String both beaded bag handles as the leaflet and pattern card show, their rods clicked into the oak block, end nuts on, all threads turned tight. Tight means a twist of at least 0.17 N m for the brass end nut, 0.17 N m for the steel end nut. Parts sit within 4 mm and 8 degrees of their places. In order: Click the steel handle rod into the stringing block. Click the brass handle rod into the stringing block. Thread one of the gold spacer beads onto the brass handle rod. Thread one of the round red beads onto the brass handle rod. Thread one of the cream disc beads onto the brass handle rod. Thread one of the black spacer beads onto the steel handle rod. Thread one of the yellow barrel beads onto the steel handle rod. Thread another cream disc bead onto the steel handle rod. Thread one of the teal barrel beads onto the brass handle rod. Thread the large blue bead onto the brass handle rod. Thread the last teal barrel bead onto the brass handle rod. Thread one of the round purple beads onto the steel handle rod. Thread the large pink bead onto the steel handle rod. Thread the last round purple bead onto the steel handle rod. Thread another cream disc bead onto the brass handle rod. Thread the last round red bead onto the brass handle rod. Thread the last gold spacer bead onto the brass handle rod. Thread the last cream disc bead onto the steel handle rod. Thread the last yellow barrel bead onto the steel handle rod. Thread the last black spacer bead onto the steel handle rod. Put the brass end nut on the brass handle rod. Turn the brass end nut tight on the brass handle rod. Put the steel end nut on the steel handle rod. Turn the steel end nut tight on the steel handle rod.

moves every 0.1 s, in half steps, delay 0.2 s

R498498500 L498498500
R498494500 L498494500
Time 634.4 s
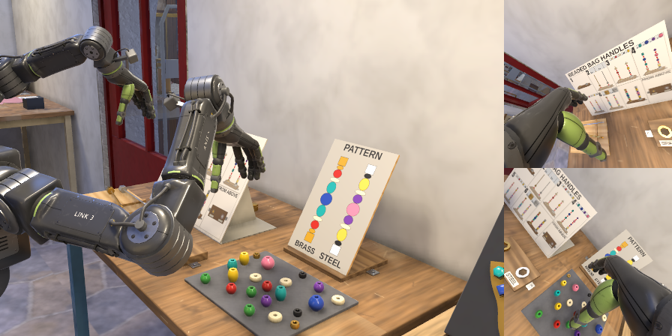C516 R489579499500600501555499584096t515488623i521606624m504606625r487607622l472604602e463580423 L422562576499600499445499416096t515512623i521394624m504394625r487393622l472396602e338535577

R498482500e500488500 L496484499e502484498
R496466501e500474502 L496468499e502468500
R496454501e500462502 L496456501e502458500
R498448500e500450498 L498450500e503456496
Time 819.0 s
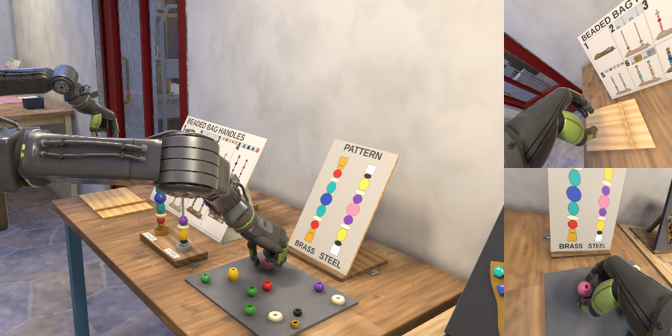C516 R511630508500595531600500500020t515523625i515571625m507544574r490540566l479539560e475551424 L390587609500600500440500420025t515473625i523433625m506434626r490460566l479461560e297542582

Rt500505500i500495500
Rt500502499i500498499
Rt500506498i500494498m500500499r500500499l500500499
Rt500511497i501489497m500500497r500500497l500500497
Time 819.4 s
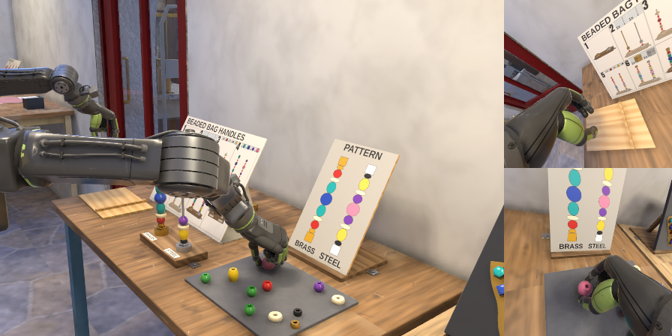C516 R511630508500595531600500500015t515526625i515568626m507544574r490540566l479539560e475551424 L390587609500600500440500420025t515473625i523433625m506434626r490460566l479461560e297542582

Rt501513497i502487497l501500497
Rm500500497r500500497
Rt501513497m500500497r500500497l501501498
R498496498i501489497m500500497r500500497l500500498
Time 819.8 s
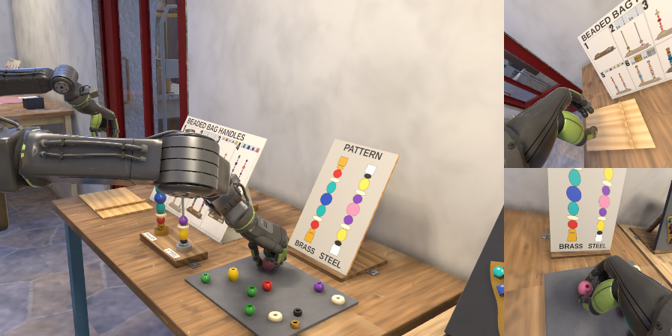C516 R511630508500595531600500500014t515526624i515566625m507544572r490540564l479539557e475551424 L390587609500600500440500420025t515473625i523433625m506434626r490460566l479461560e297542582

Rm500500497r500500497l500500498
Rm500500497r500500497l500500498
hold
Rm500500497r500501498l500501498
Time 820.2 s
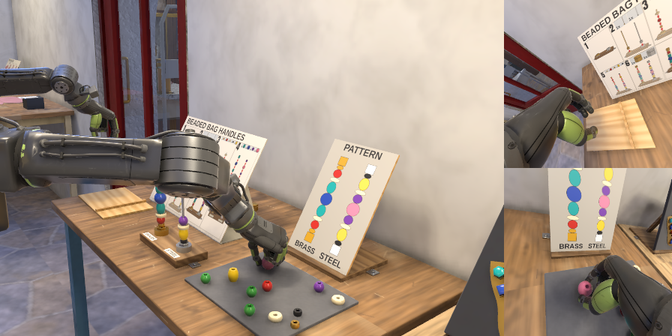C516 R511630508500595531600500500014t515526624i515566625m507544568r490540561l479540555e475551424 L390587609500600500440500420025t515473625i523433625m506434626r490460566l479461560e297542582

R498498500
R498494500t501511498i502490498m500500497r500501498l500501498e501490504
R498486498t501510498i502491498m500501498
R494470499t500509498i501492498r499501499l500501499
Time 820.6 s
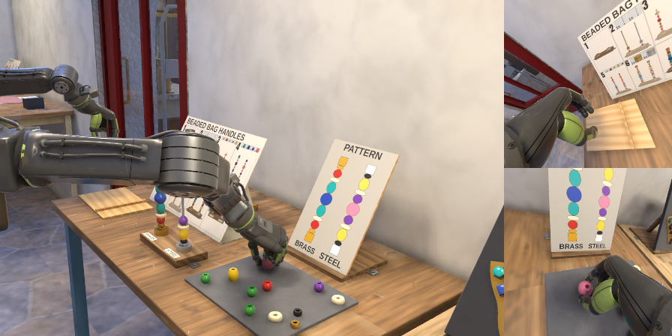C516 R511630508500595531600500500014t515527624i515566625m507544564r491541557l479541552e475550425 L390587609500600500440500420025t515473625i523433625m506434626r490460566l479461560e297542582

R486454500t501508498i501492498
R468440502r499502499
R446432505t501507498i501493498
R432428507m500500501r500501500e497464494
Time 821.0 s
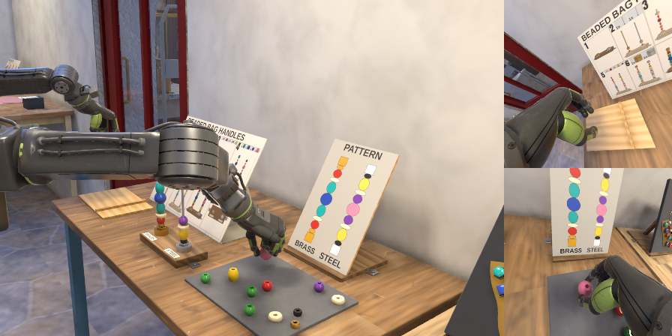C516 R507621508500595531600500500014t515526624i515567625m507545562r490542556l478542551e475546422 L390587609500600500440500420025t515473625i523433625m506434626r490460566l479461560e297542582

R426426508e496458503
R422428508t500507499
R421426511
R422428508
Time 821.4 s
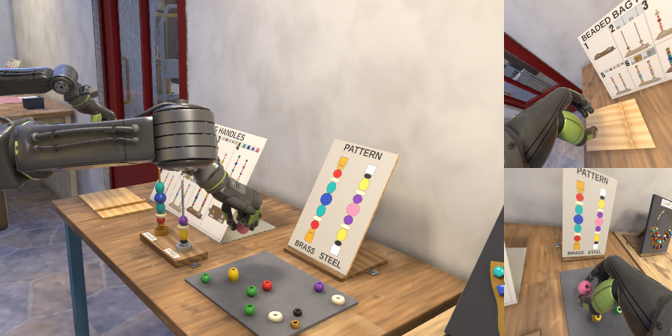C516 R494607510501595531600499500014t515526624i515566625m507545563r490543556l478542551e474540421 L390587609500600500440500420025t515473625i523433625m506434626r490460566l479461560e297542582

R422428508
R420426509e491456525
R420426509e488450530
R427432512e486454534
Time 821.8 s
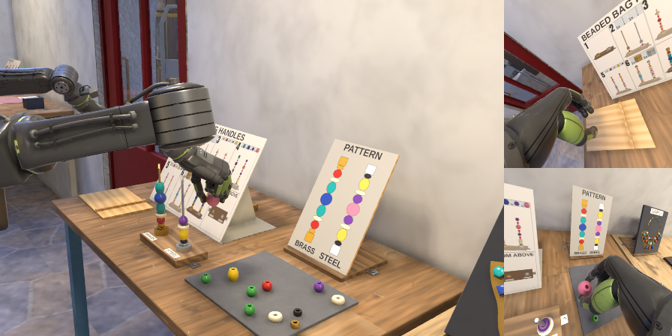C516 R477591512501595531600499500014t515526624i515566625m507545563r490543556l478542551e473532424 L390587609500600500440500420025t515473625i523433625m506434626r490460566l479461560e298542582

R440444516
R456462518
R478482515i501494499m500499501r500500501l500499501
R493494509
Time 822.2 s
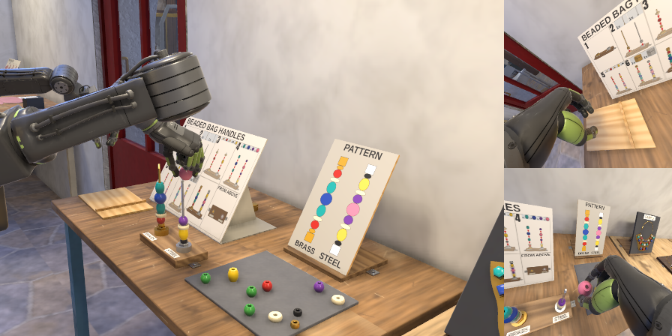C516 R462578515500595531600499500014t515526624i515566625m507545563r490543556l478542551e471523431 L389587609500600500440500420025t515473625i523433625m506434626r490460566l479461560e298542582

hold
Rl501500500
hold
hold
R500498512
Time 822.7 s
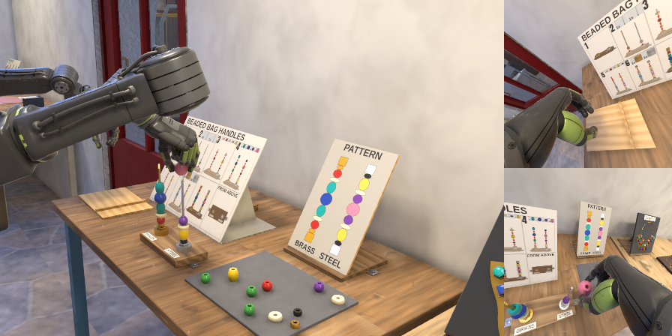C516 R460577517500595531600500500014t515527624i515567625m507544564r490543557l478541552e470521434 L390587609500600500440500420025t515473625i523433625m506434626r490460566l479461560e298542582

R497498527
R498498529
R499500522
R499504510
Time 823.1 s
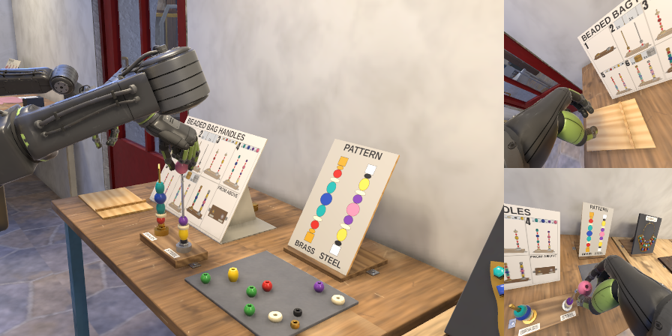C516 R460577521500595531600500500014t515527624i515567625m507544564r490543557l479541552e469521437 L390587609500600500440500420025t515473625i523433625m506434626r490460566l479461560e298542582

R498506502
R500506498
R500508498
R500510498
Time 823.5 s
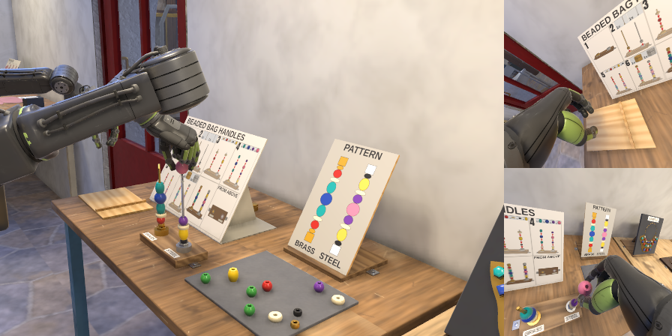C516 R460578524500595531600500500014t515527624i515567625m507544564r490543557l479541552e469522441 L390587609500600500440500420025t515473625i523433625m506434626r490460566l479461560e298542582

R500510498
hold
hold
hold
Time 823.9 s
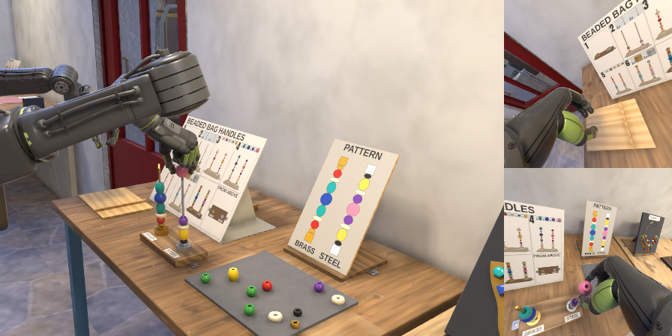C516 R460580524500595531600500500014t515527624i515567625m507544564r490543557l479541552e469523442 L390587609500600500440500420025t515473625i523433625m506434626r490460566l479461560e298542582

hold
hold
R501498496
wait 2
R501510496
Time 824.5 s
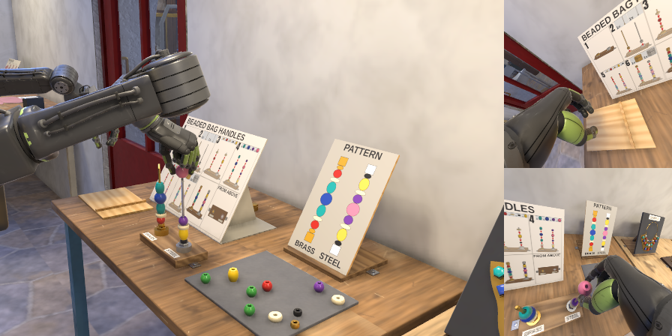C516 R460580524500595531600500500014t515526624i515567625m507544564r490543557l479541552e469523441 L390587609500600500440500420025t515473625i523433625m506434626r490460566l479461560e298542582

R501522496e501504504
R500542498
R500558498
R499568496
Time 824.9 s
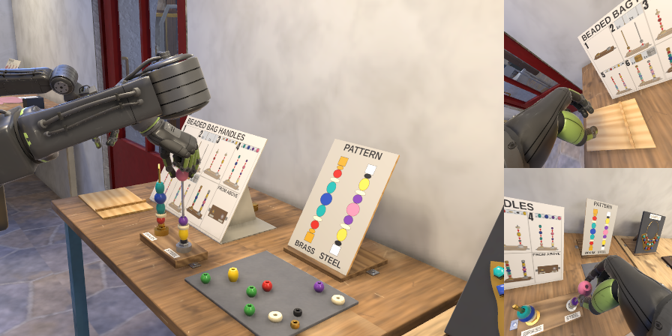C516 R460583524500595531600500500014t515526624i515567625m507544564r490543557l479541552e469524442 L389587609500600500440500420025t515473625i523433625m506434626r490460566l479461560e298542582

R499566496
R499556496e504528514
R500544498e502520512
R500528498
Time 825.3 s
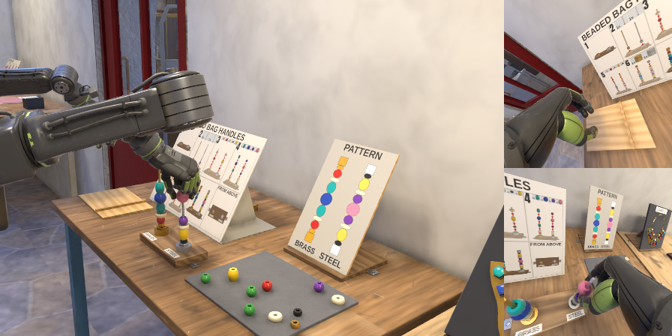C516 R460599524500595531600500500014t515526625i515567625m507544564r490543557l479541552e471533445 L390587609500600500440500420025t515473625i523433625m506434626r490460566l479461560e298542582

R501514496
hold
hold
hold
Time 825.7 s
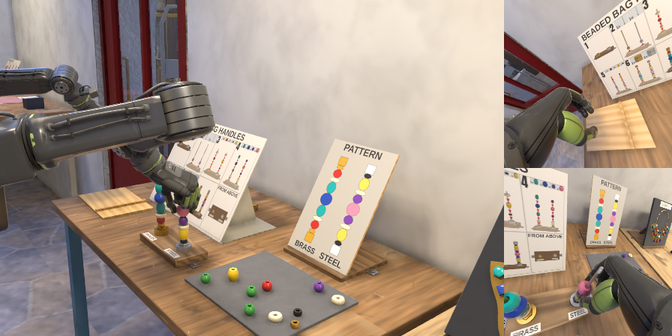C516 R460605524500595531600500501014t515526625i515566625m507544564r490543557l479541552e471535446 L390587609500600500440500420025t515473625i523433625m506434626r490460566l479461560e297542582

Rt500504499i500497499
R500496498t499500500i500499500
R501494492t500498500i500502500
R502492484t500496500i500504500
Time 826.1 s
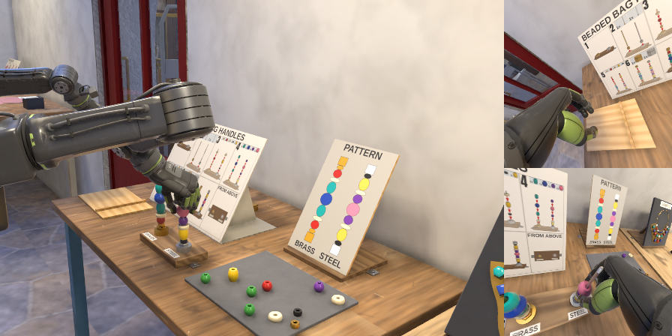C516 R460605524500595531600500500015t515526625i515567625m507544564r490543557l479541552e471535446 L390587609500600500440500420025t515473625i523433625m506434626r490460566l479461560e298542582

R508490471t500492500i500508500m500500502r500500502l500499502
R517490461t500494500m500499506r500498504l501498503
R543498456m499500506r500500504l500498505e508496442
R566508453m499500506r500498506
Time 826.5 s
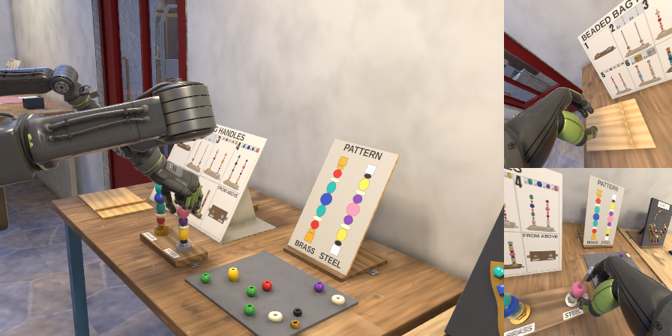C516 R461603519500595531600500500024t515520625i515573625m507544566r490542558l478541553e472534443 L390587609500600500440500420025t515473625i523433625m506434626r490460566l479461560e298542582

R579514453m500500504l500500503
R586518452m500500503
R590518450l501500502e499516430
R586518452m500500501r500500501e496510438
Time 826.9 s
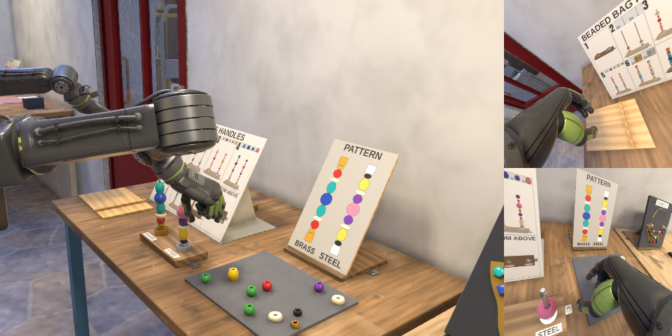C516 R476605510500595531600500500027t515518625i515575625m506543573r490540565l478539558e474535428 L390587609500600500440500420025t515473625i523433625m506434626r490460566l479461560e298542582

R586516452e494514440
R588516452e493516446
R588518452e492512459
R588520452e494510469
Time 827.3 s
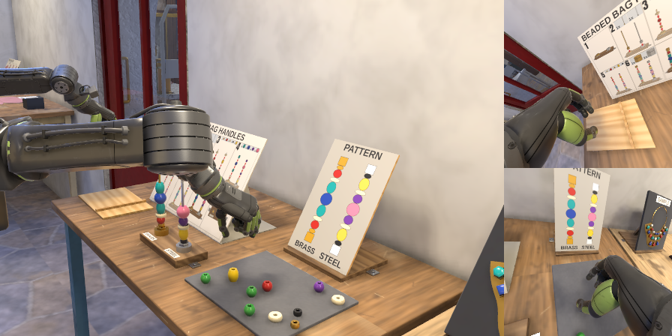C516 R497610499500595531600500501027t515518625i515575625m506543574r490540566l479539559e473539413 L390587609500600500440500420025t515473625i523433625m506434626r490460566l479461560e297542582

R588518452502500500500e495512474
R586518452e495518476
R586516452e498524486
R586516452
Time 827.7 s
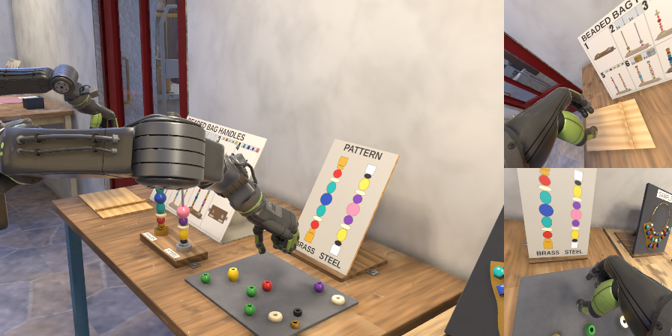C516 R517615489499595531600501501027t515518625i515575625m506543574r490540566l479539559e472541405 L390587609500600500440500420025t515473625i523433625m506434626r490460566l479461560e297541582

R575520460
R559524470
R536520485
R514514496
